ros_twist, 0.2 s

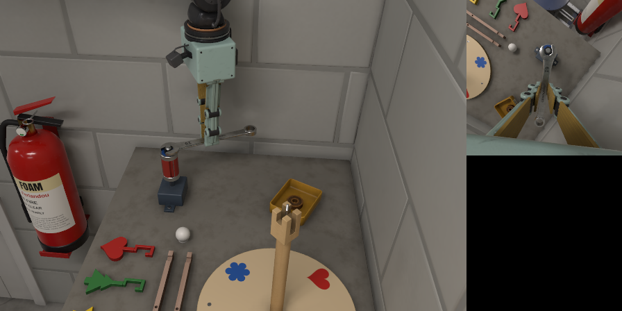R 779 447 165, -1 0 -100, -45 89 0, 19. Base. Camera 924 -376 756, -9 78 -62, 99 11 0

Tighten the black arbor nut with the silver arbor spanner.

twist: {linear: {x: 0.015, y: -0.025, z: 0.000}, angular: {x: -0.03, y: -0.04, z: -0.34}}
gripper: {position: 0.000}
cmd_vel: {linear: {x: 0.000, y: 0.000}, angular: {z: 0.00}}
